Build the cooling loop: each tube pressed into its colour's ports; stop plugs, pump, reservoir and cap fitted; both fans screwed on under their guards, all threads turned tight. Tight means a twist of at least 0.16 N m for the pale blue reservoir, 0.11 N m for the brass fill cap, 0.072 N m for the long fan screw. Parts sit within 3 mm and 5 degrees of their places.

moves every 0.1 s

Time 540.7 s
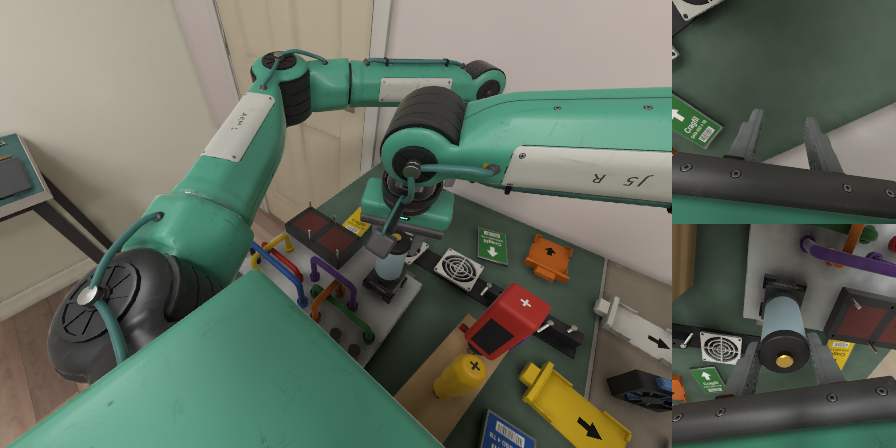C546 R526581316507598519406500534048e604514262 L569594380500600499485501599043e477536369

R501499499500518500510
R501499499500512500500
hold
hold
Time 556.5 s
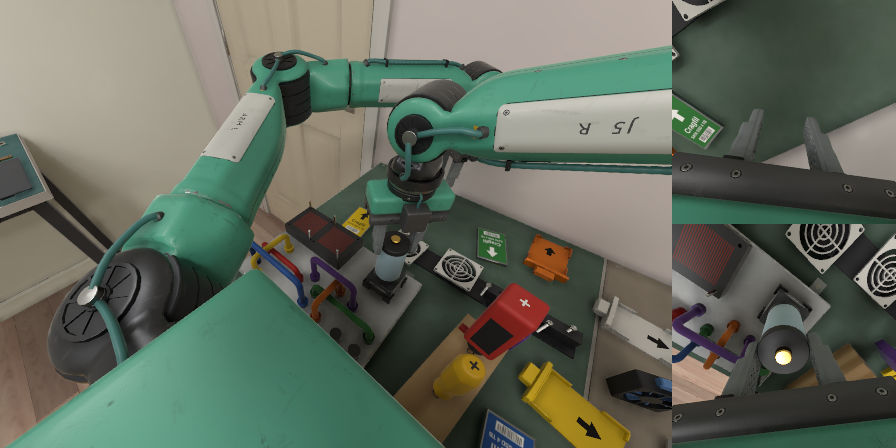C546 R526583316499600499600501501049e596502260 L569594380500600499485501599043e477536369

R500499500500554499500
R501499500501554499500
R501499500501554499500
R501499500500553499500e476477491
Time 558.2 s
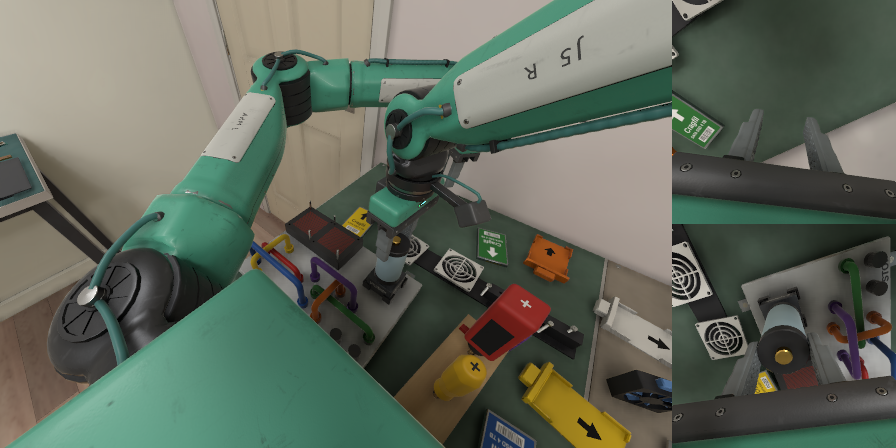C546 R525583316499600500426500432049e561476246 L570594380499600499485501599043e477536369

hold
hold
hold
R500499498500500500500
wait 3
R500499498500497500506
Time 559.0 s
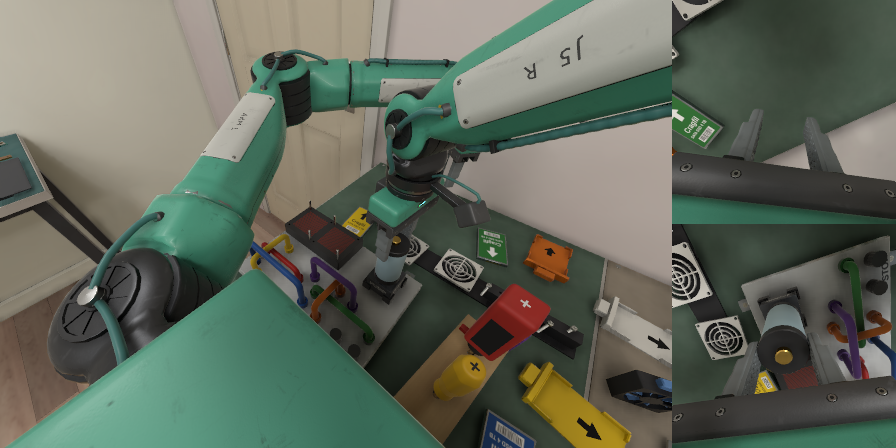C546 R525583316499600501426500433049e561476246 L569594380500600499485501599043e477536369

R501499498500486499500
R501499498500473499500
R501499498500460500500
R501499498500451500500
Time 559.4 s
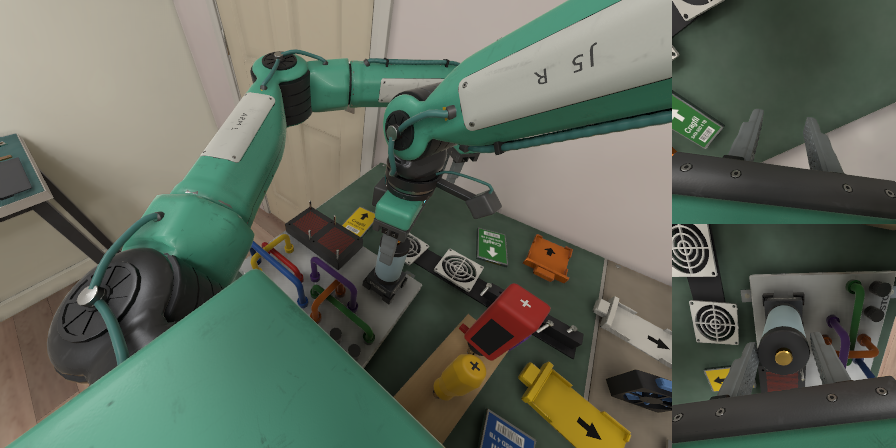C546 R526583316500600500455500411055e568478248 L569594380500600499485501599043e477536369

R501499498500447500500
R500499499500447500500
R500499499500447500500
R500500498500447500500
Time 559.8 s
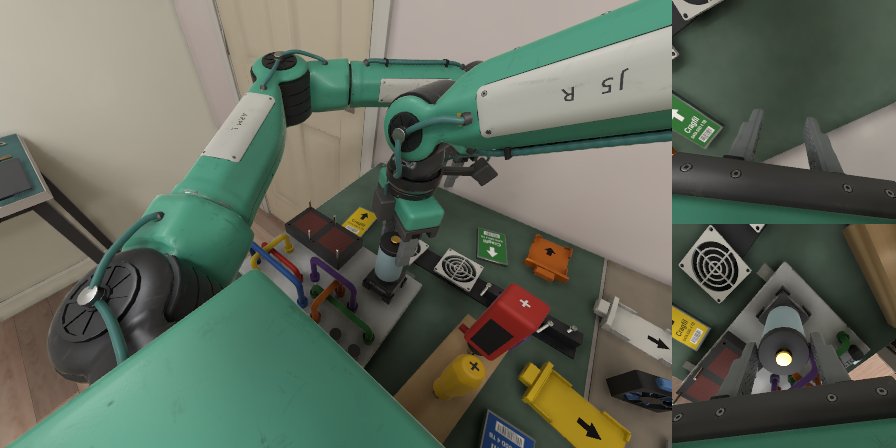C546 R526583316500600500522500402055e581486253 L569594380500600499485501599043e477536369

R500500498500447500500
R500499499500447500500
R500499499500446501500
R500499498500446501500
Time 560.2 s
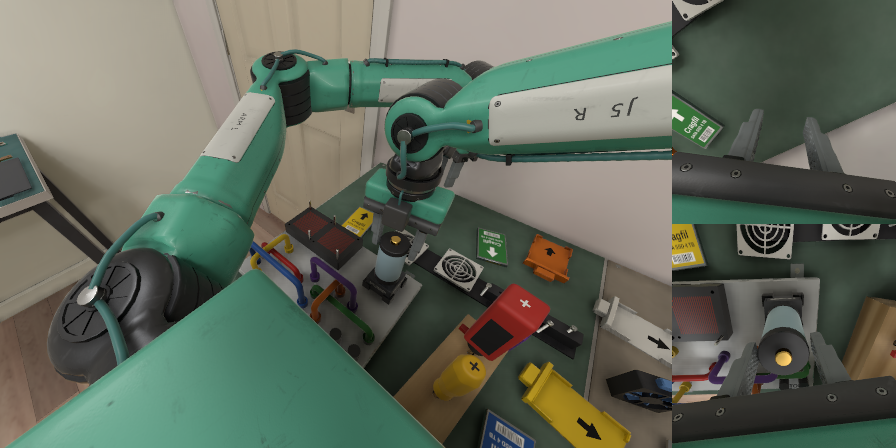C546 R526583316500600500585500447055e591496257 L569594380500600499485501599043e477536369

R500500498501447500500
R500499499501447500500
R500499499500446500500e513522508
R500499499500446500500
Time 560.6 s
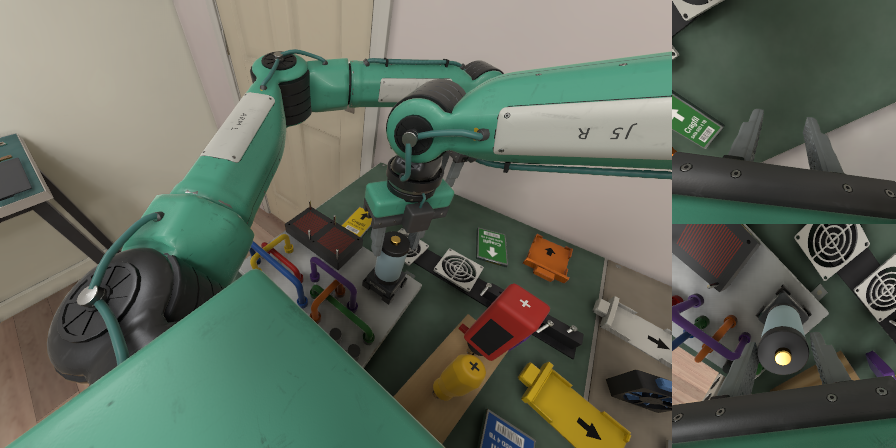C546 R526583316500600500594500533055e598505261 L569594380500600499485501599043e477536369

R500500499500447500500
R500500499500447500500
R500499499500447500500
R500499498500446500500e508520506
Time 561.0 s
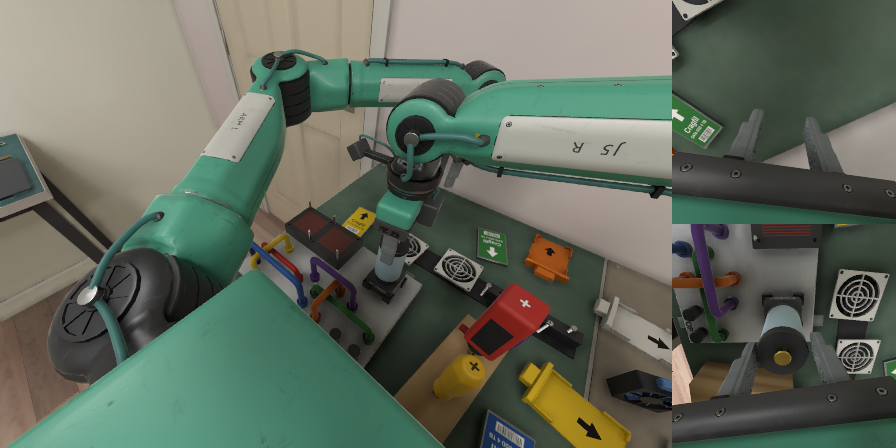C546 R526583316500600500543500590055e602515264 L569594380500600499485501599043e477536369

R500499498500446500500
R500499499500447500500
R500500499500447500500
R500500499500448500500e504516504
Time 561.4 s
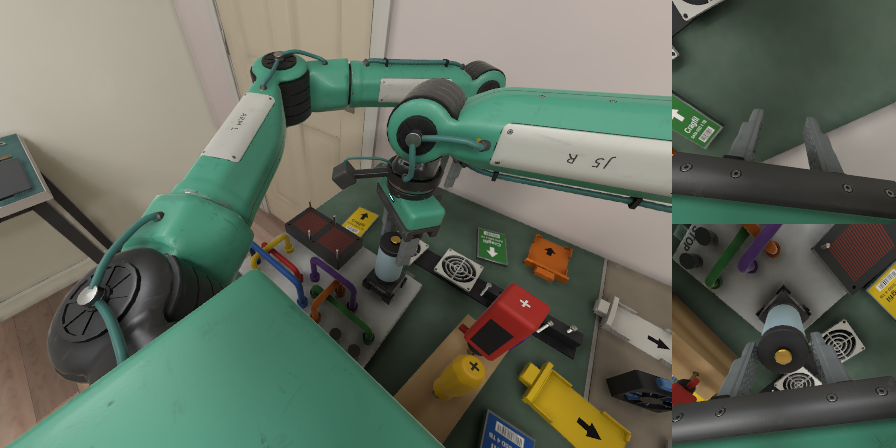C546 R526583316500600500466500594055e604523266 L569594380500600499485501599043e477536369

R500499499500455500500
R500499499500468500492
R500499498500494500500
R500499498500520500500
